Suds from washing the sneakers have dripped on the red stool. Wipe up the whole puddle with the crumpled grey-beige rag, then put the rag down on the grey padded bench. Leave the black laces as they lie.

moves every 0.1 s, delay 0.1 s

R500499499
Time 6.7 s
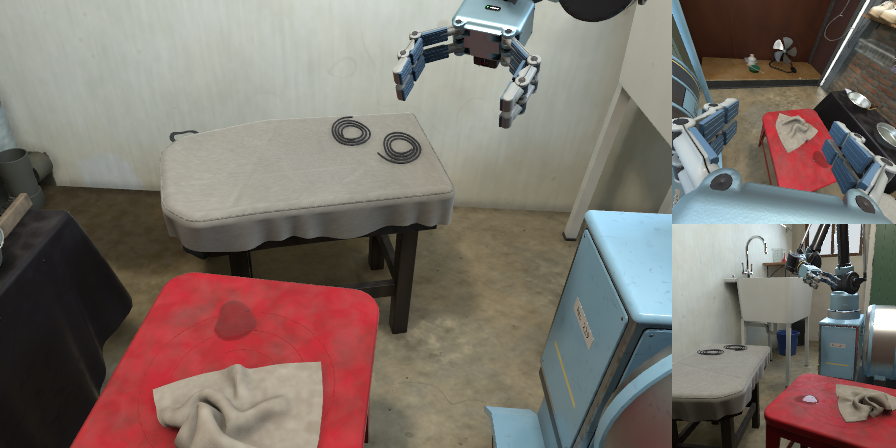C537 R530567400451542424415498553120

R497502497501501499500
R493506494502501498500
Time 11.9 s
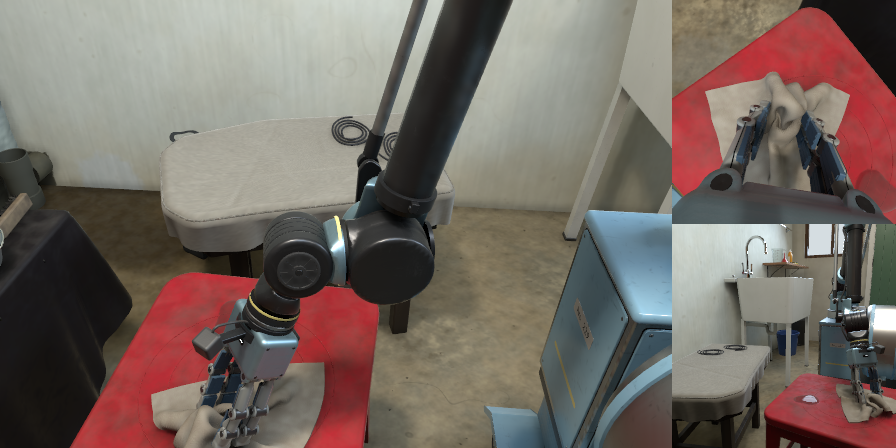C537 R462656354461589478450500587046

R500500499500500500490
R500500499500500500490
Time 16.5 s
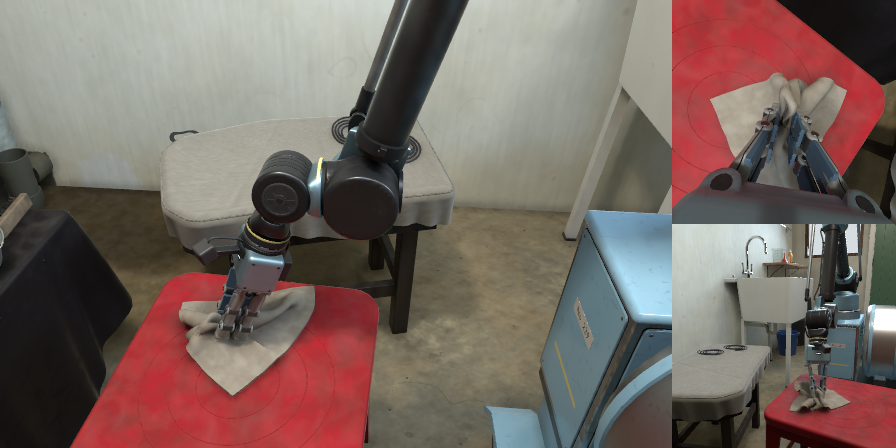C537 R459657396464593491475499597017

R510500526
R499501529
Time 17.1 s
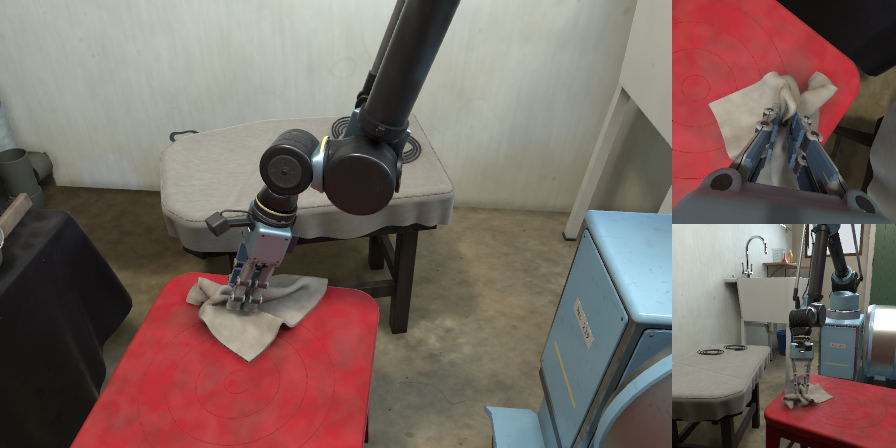C537 R458657411465593490475500597017

R479500486
R489501475
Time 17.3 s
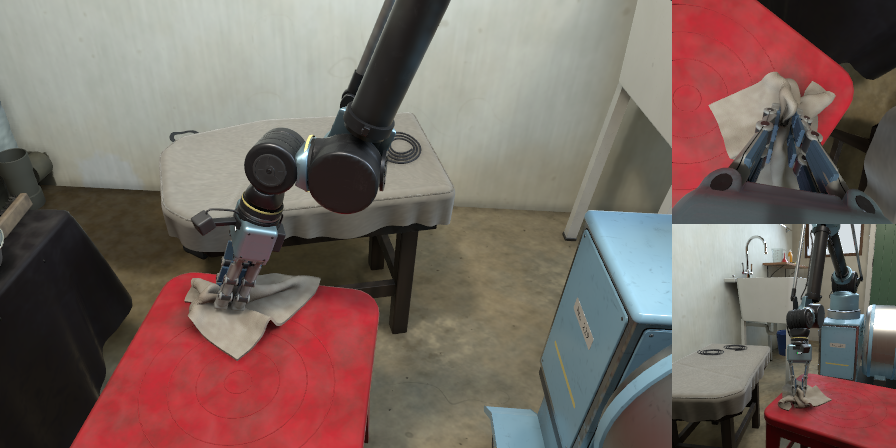C537 R453657410465593491475500597017

R499501472
R508500476
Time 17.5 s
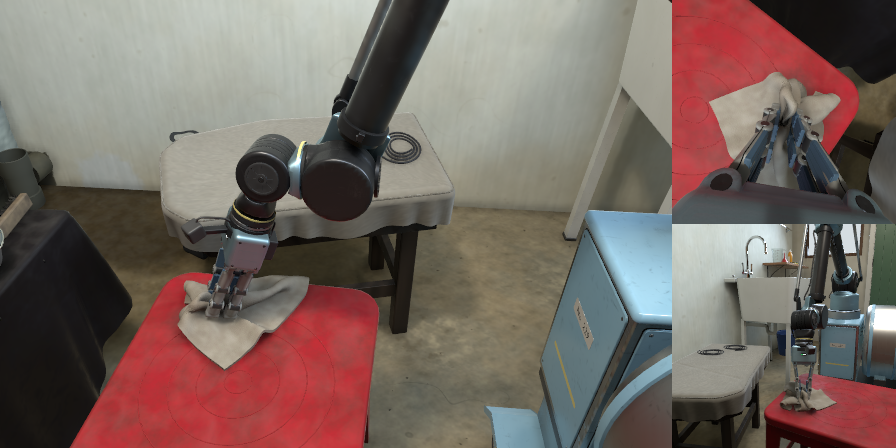C537 R452657405464593491475500597017

R511500484
R508501492
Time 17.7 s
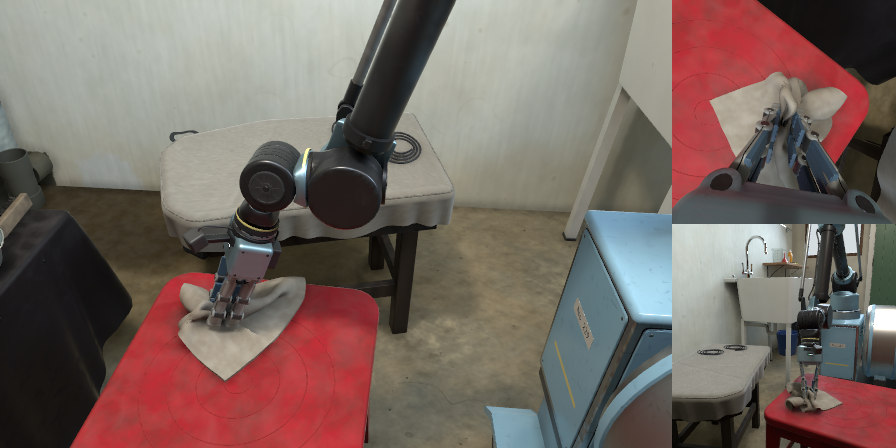C537 R454657401464593491475499597017

hold
hold
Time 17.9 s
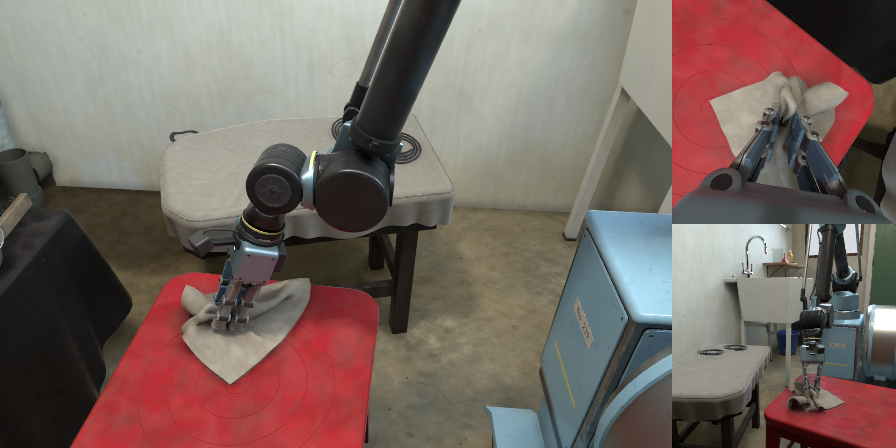C537 R455657400464593491475500597017

hold
hold
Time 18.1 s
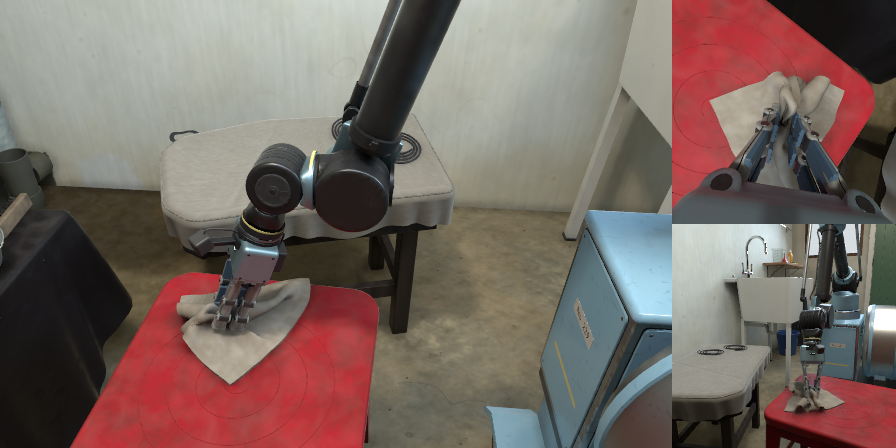C537 R455657400464593491475500597017

hold
R500495499
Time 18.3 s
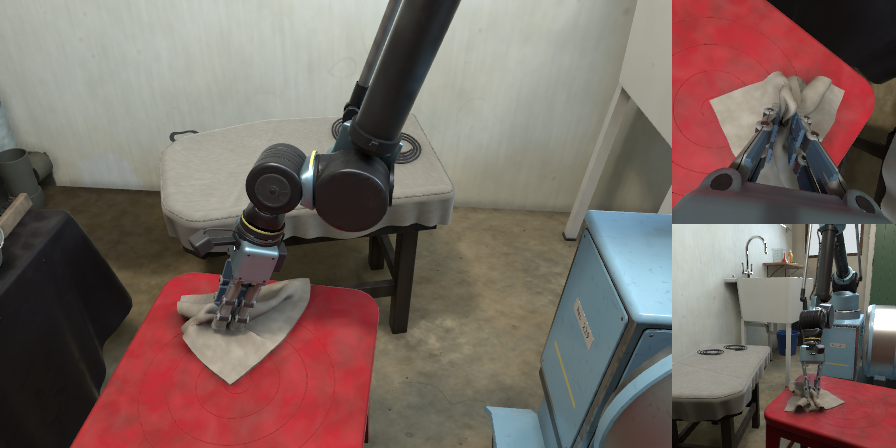C537 R455657400464593491475500597017

R500488501
R500477503
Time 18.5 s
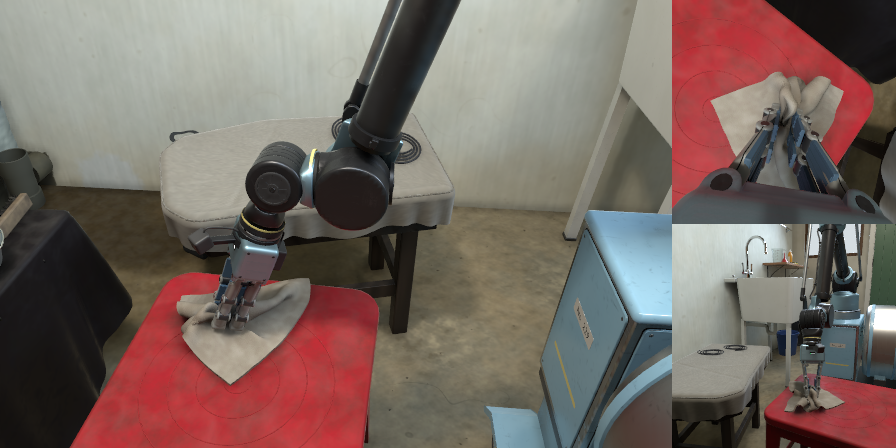C537 R455655400464593491475500597017

R500467506
R500459507
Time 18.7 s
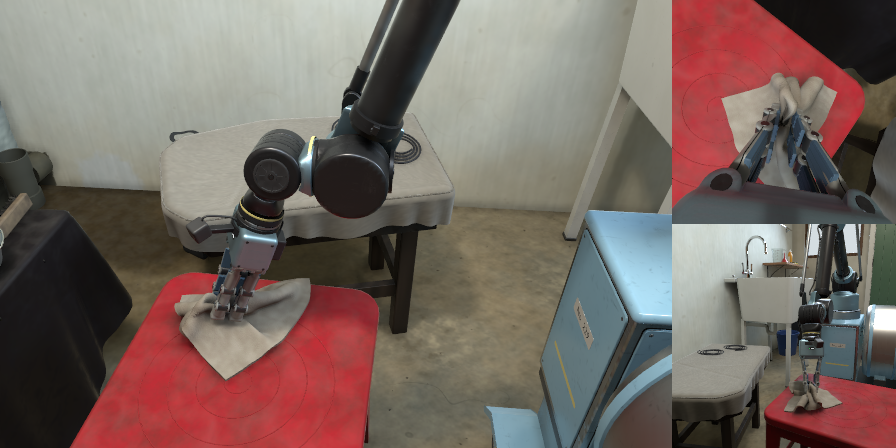C537 R455650401464593491475500597017

R500456509
R500455512
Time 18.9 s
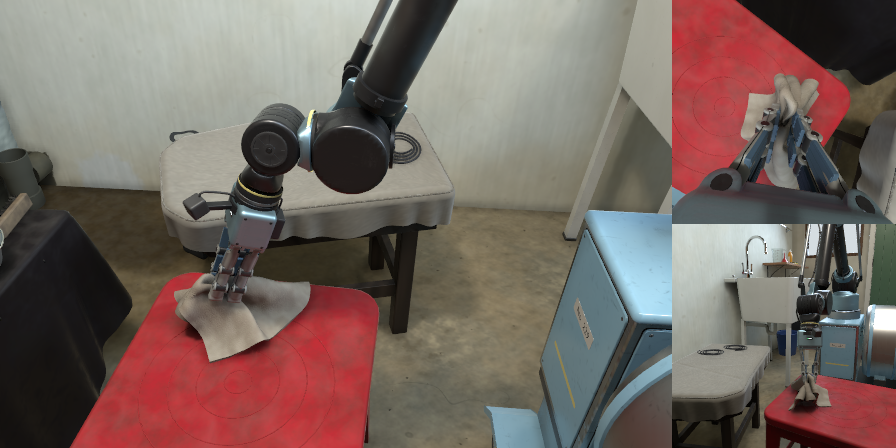C537 R455641403465593491475500597017

R500457517
R501461524500502503500
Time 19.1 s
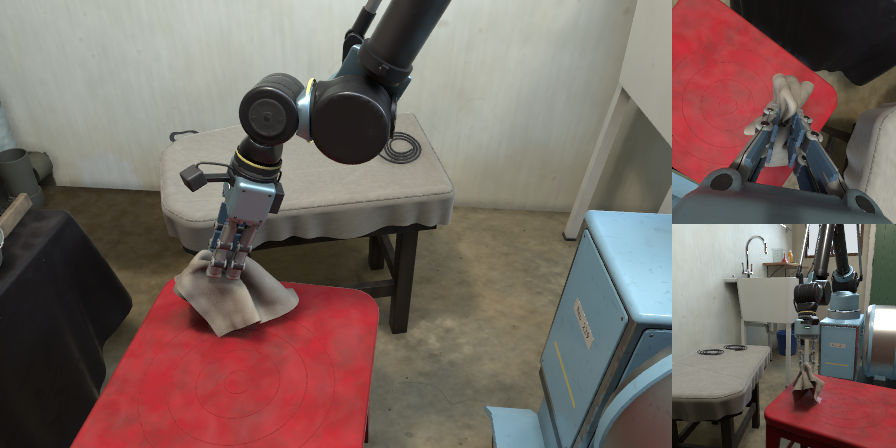C537 R455632406465593491475500597017

R501465531500504506500
R501470538499507508500
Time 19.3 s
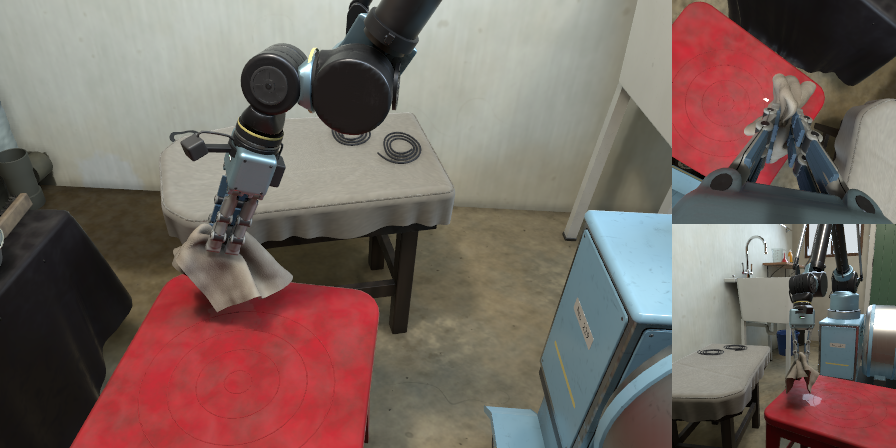C537 R456624412462592491476500597017

R500476543499509510500
R501482547499509511500
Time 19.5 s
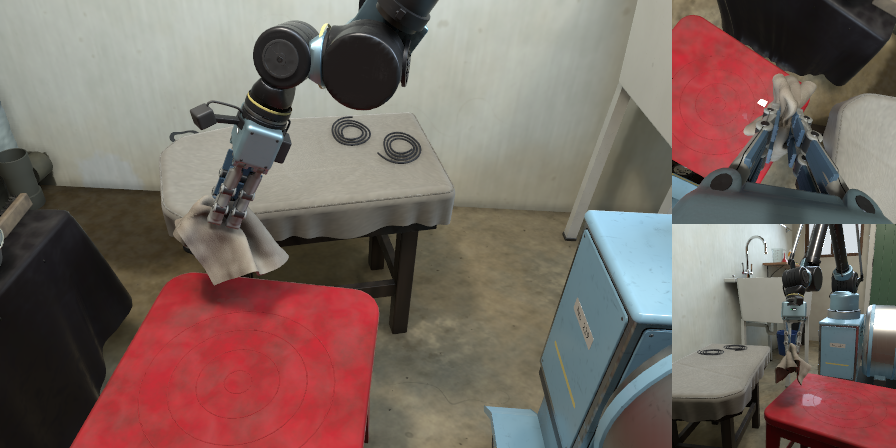C537 R456618420457590492481500598017

R502486548499509511500
R501489545499509510500
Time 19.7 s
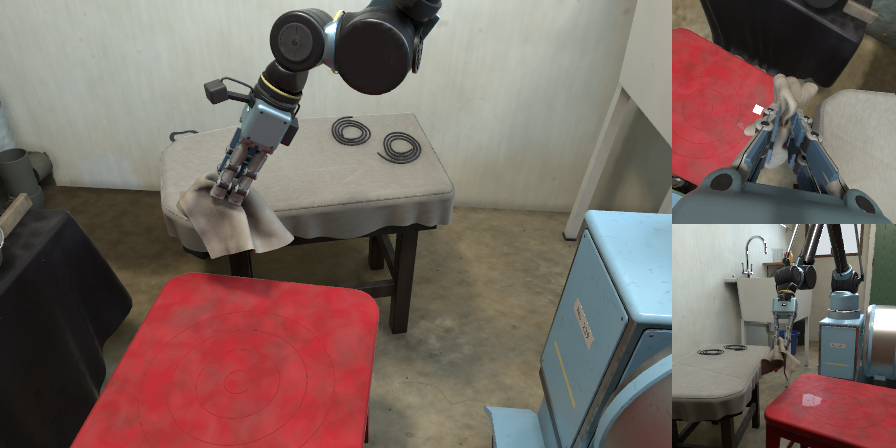C537 R456614430449586494487500599017

R501490539500508508500
R501493528500505506500
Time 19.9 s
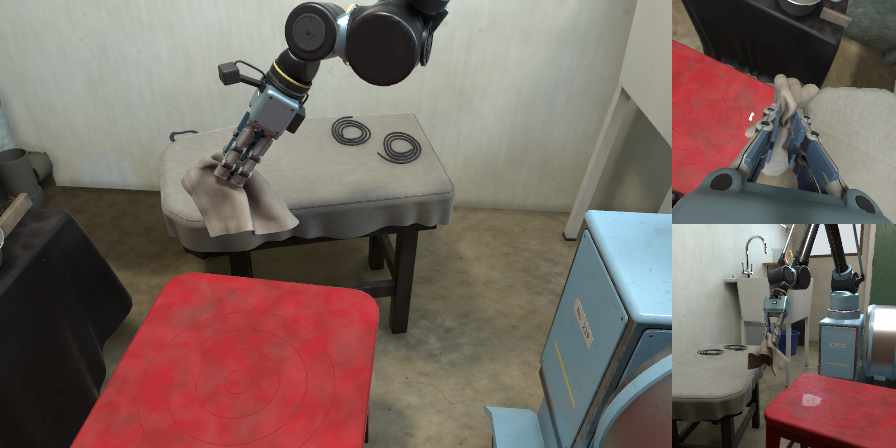C537 R456612440443582496493500600017

R500495517500503504500
R500497507
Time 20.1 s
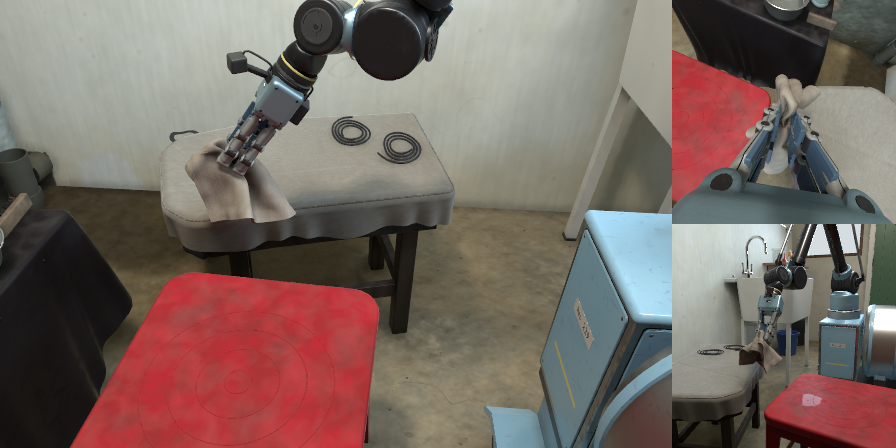C537 R456611445440580497495500600017

hold
hold
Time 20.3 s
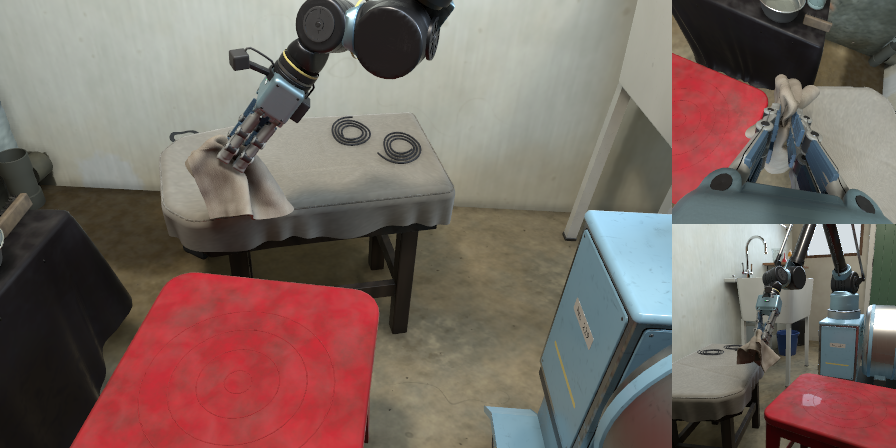C537 R456611446440580498496500600017

R499500499500502500500
hold
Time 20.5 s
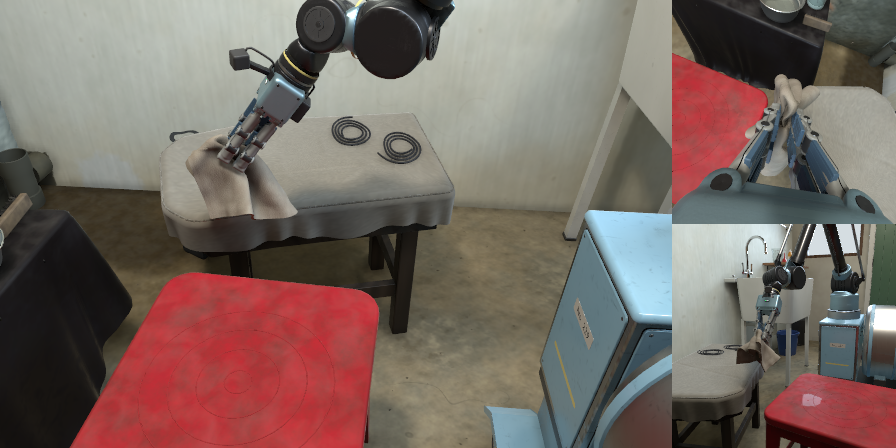C537 R456611446440580498496500600017

hold
hold
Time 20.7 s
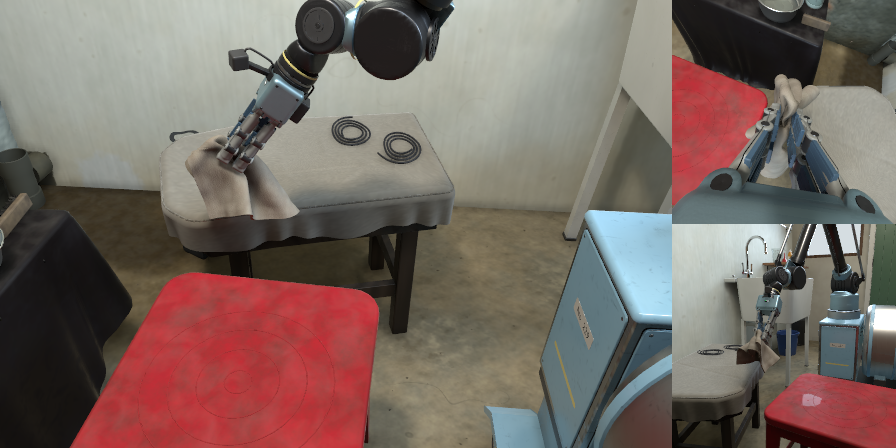C537 R456611446440580498497500600017

hold
R500499499
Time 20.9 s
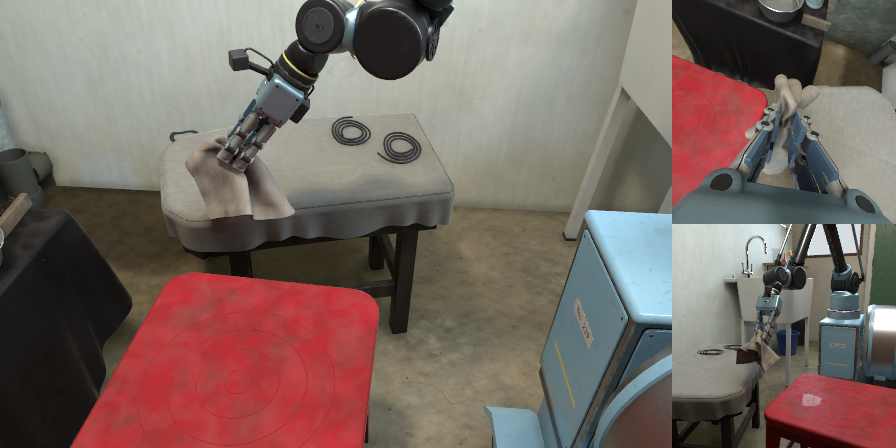C537 R456611446440580498497500600017

R500498498
hold
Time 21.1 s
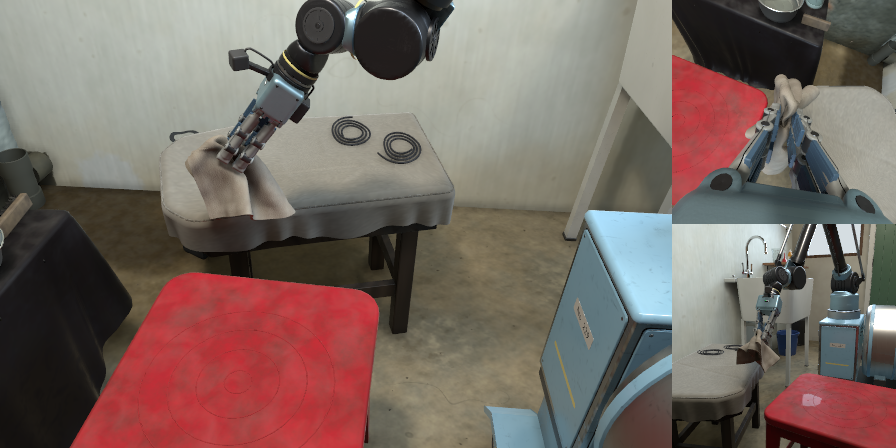C537 R456611446440580498497500600017

R500499499
hold
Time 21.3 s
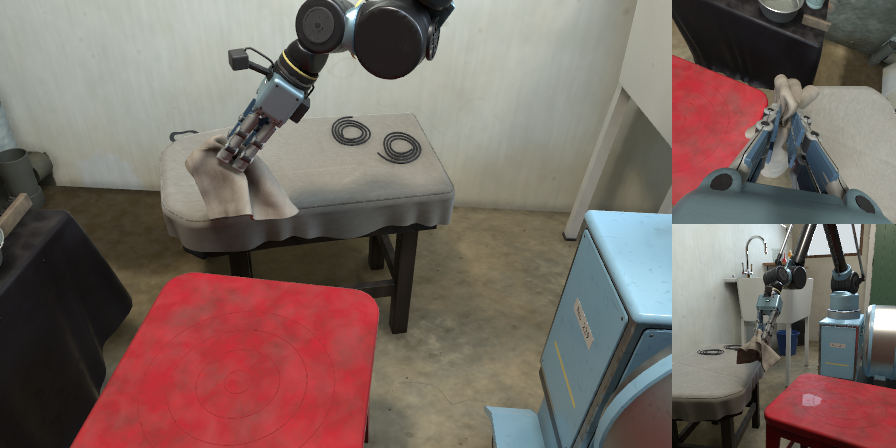C537 R456611446440580498497500600017

hold
hold
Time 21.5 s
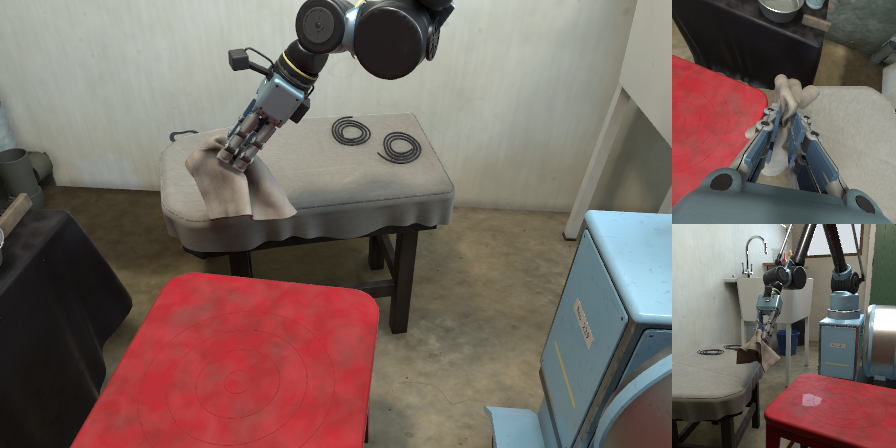C537 R456611446440580498497500600017

hold
hold
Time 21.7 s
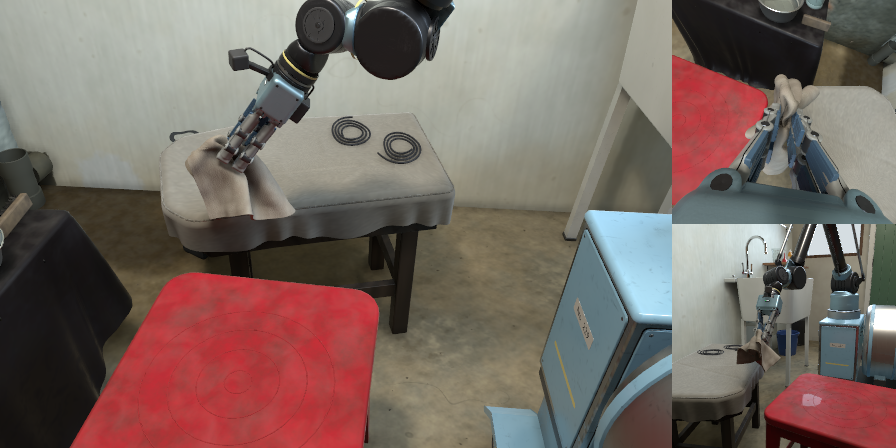C537 R456611446440580498497500600017

hold
hold
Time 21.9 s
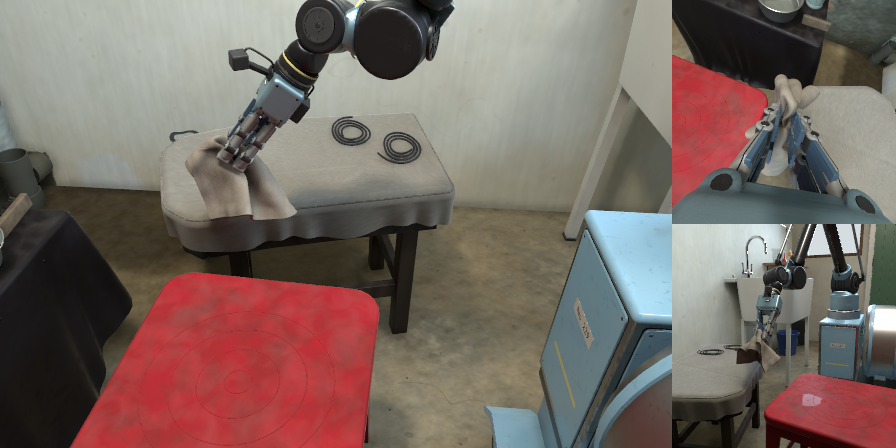C537 R456611446440580498497500600017

hold
hold
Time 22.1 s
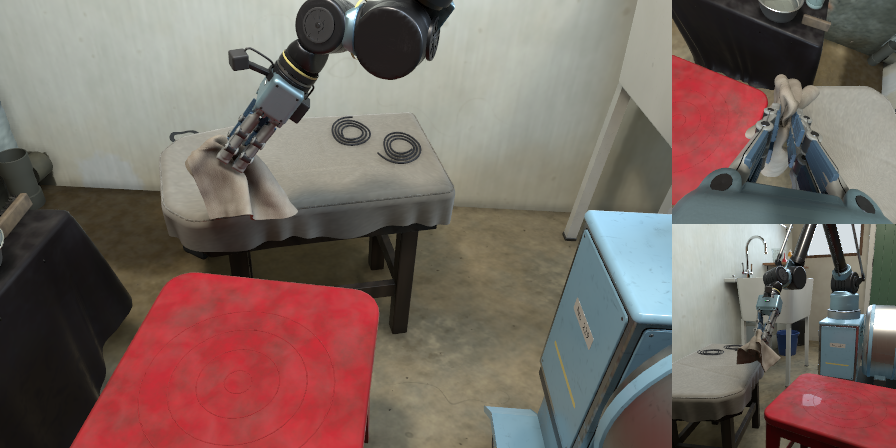C537 R456611446440580498497500600017

hold
hold
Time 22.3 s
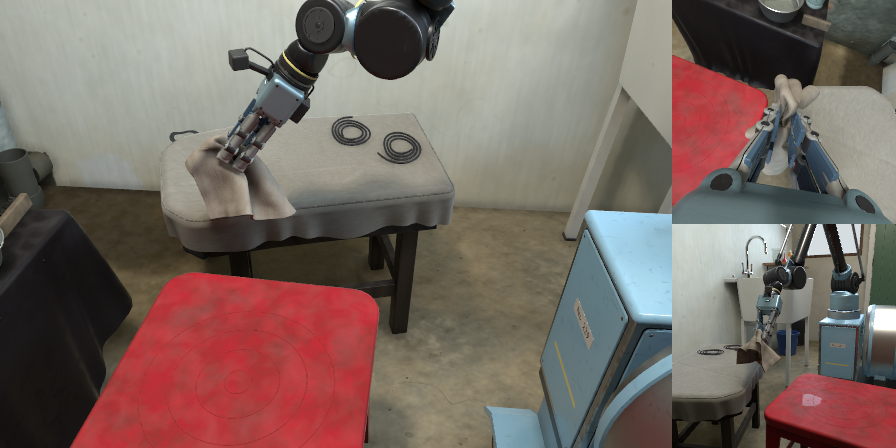C537 R456611446440580498497500600017

hold
hold
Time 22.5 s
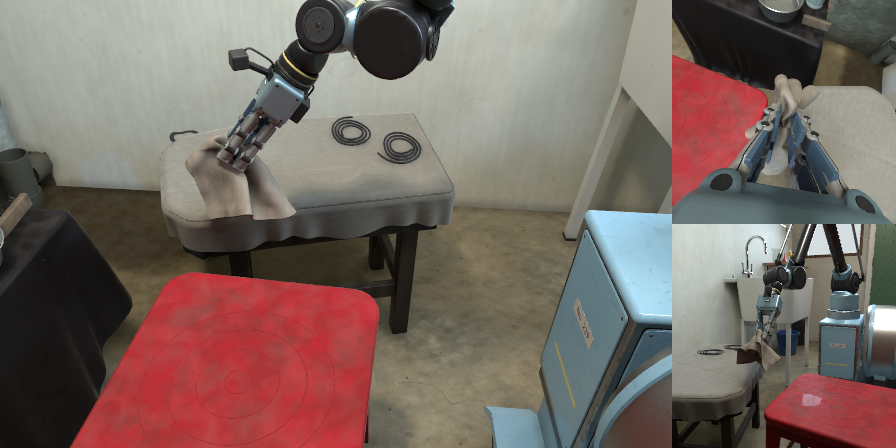C537 R456611446440580498497500600017

hold
hold
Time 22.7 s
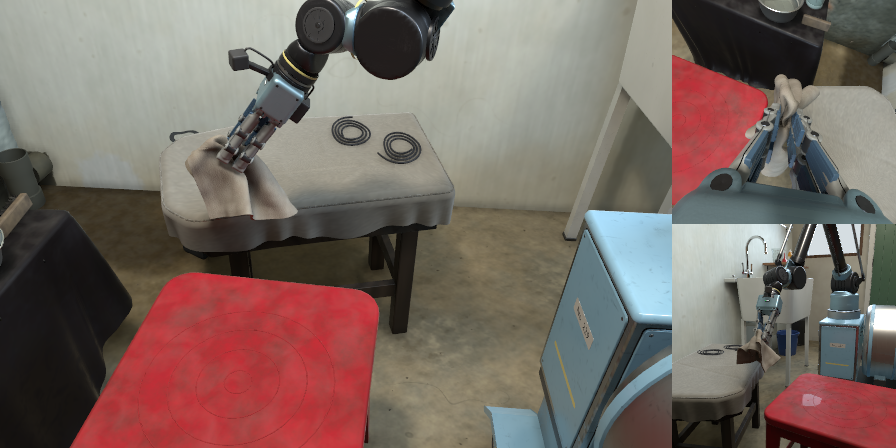C537 R456611446440580498497500600017

hold
hold
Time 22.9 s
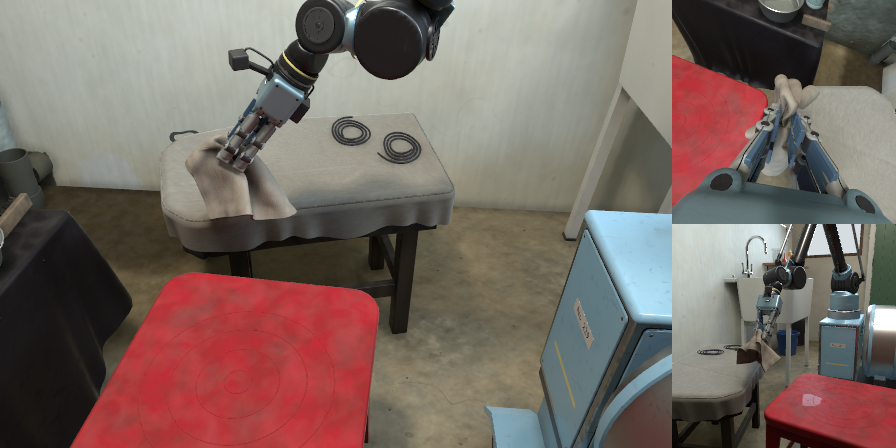C537 R456611446440580498497500600017

hold
R500499505
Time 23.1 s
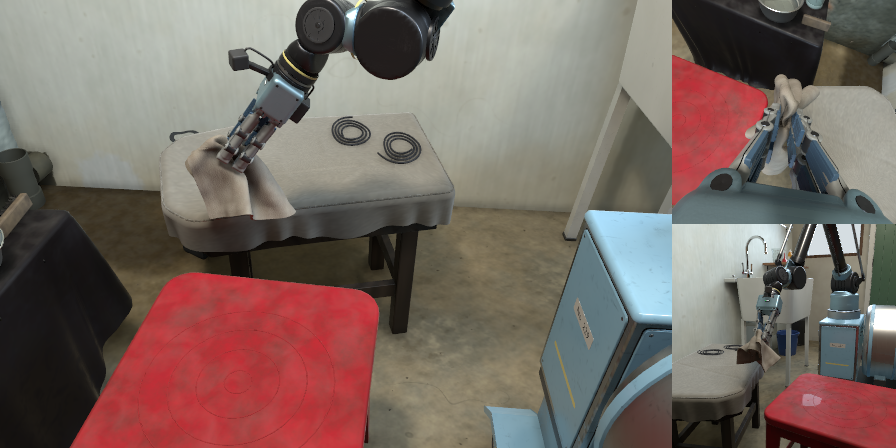C537 R456611446440580498497500600017

R501500513500502500500
R501500525500504501500
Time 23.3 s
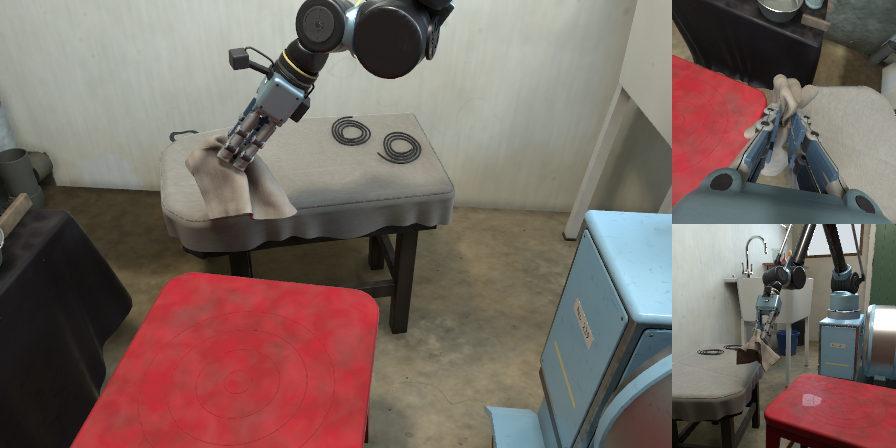C537 R456611448440580499498500600017

R501500536500506501500
R502501545500507501500
